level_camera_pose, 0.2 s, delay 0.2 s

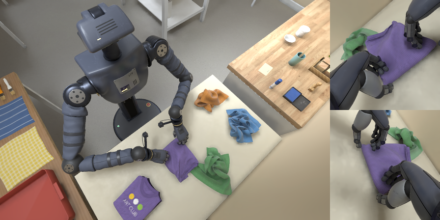R -10 1009 126, 2 99 10, 100 -1 -9, 32, tips 15 23 124, 21 70 125, 4 70 125, -12 71 122, -28 73 110. L 95 1008 217, -8 99 -7, -51 2 86, 32, tips 15 -23 124, 21 -70 125, 4 -70 125, -12 -71 122, -28 -73 109. Base. Camera 1839, 2 92 38, 100 -2 0
R498752282502599510600499491032t500500500i500500500m500500500r500500500l500500500 L524752304492599493449502586032t500500500i500500500m500500500r500500500l500500500 B500500500

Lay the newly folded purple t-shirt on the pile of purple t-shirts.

R497754282511599506599490491033m500501500 L524754305499599487449511585032m500499500
